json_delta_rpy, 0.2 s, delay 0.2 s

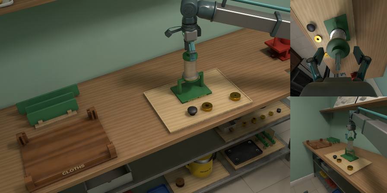R 797 -465 224, 0 0 -100, -28 -96 0, 84. Camera 1422 634 1035, -26 -73 -63, -91 41 -10

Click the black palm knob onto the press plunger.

{"arm": {"position": {"x": 0.1, "y": 0.1, "z": 5.5}, "rotation": {"roll": 0.0, "pitch": 0.0, "yaw": 0.2}}}
